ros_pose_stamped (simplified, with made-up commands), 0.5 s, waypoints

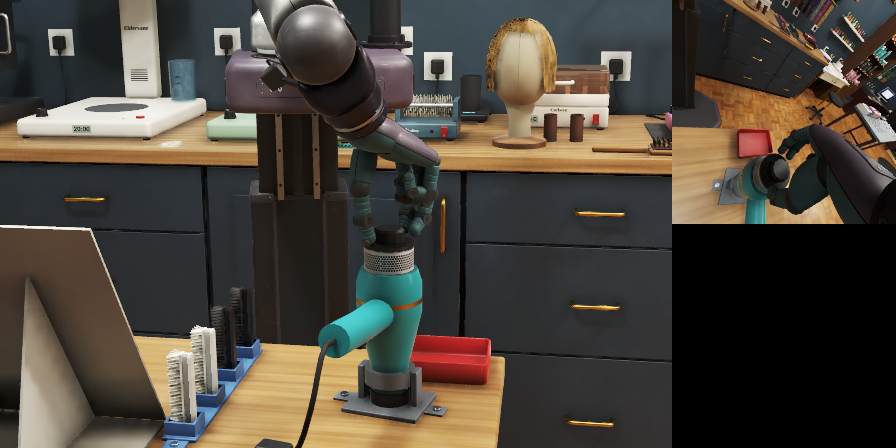R 581 94 212, 0 -1 -100, -62 78 -1, 47, tips 15 16 124, 24 78 126, 6 78 125, -10 41 63, -22 40 56. Base. Camera 1663 -14 497, -97 4 -25, 5 100 -2
pose: {position: {x: 0.5809, y: 0.0939, z: 0.2122}, orientation: {x: 0.329, y: -0.944, z: 0.003, w: 0.000}}
gripper: {position: 0.0470}
thumb: {thumb_x: 0.0149, thumb_y: 0.0158, thumb_z: 0.1242}
index: {index_x: 0.0237, index_y: 0.0779, index_z: 0.1257}
middle: {middle_x: 0.0059, middle_y: 0.0777, middle_z: 0.1251}
ring: {ring_x: -0.0102, ring_y: 0.0406, ring_z: 0.0631}
little: {little_x: -0.0218, little_y: 0.0399, little_z: 0.0562}
base: {forward: 0.0000, left: 0.0000, turn_left: 0.000}

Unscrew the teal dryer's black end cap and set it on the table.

pose: {position: {x: 0.5804, y: 0.0938, z: 0.2137}, orientation: {x: -0.248, y: -0.969, z: -0.001, w: 0.000}}
thumb: {thumb_x: 0.0147, thumb_y: 0.0159, thumb_z: 0.1242}
index: {index_x: 0.0241, index_y: 0.0776, index_z: 0.1257}
middle: {middle_x: 0.0058, middle_y: 0.0780, middle_z: 0.1251}
ring: {ring_x: -0.0102, ring_y: 0.0408, ring_z: 0.0650}
little: {little_x: -0.0209, little_y: 0.0399, little_z: 0.0588}
base: {forward: -0.0002, left: -0.0001, turn_left: 0.000}
